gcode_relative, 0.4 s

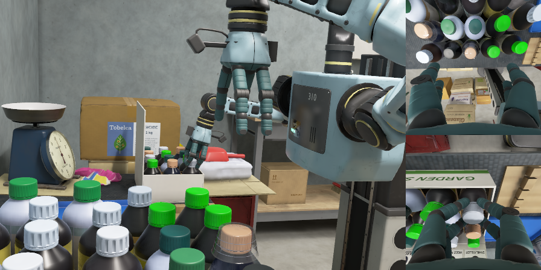R 295 -477 869, 26 1 -96, -3 100 0, 11, tips 19 -13 130, 19 13 130, -19 14 130, -19 -15 130. L 372 288 1137, 0 0 -100, 0 -100 0, 112, tips 19 66 131, 19 -66 131, -19 -66 131, -19 66 131. Base. Camera 570 913 1226, -21 -96 -18, -98 21 6

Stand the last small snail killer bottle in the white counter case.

T1 G91 G1 X0.3 Y0.5 Z-0.8 A0.0 B0.0 C0.0 S24.2
T1 M100 (thumb) 0.2 -11.6 1.4
T1 M100 (index) -0.5 16.2 3.3
T1 M100 (middle) -0.5 14.2 2.6
T1 M100 (ring) -0.5 -15.6 3.3
T2 G91 G1 X-0.1 Y0.3 Z0.0
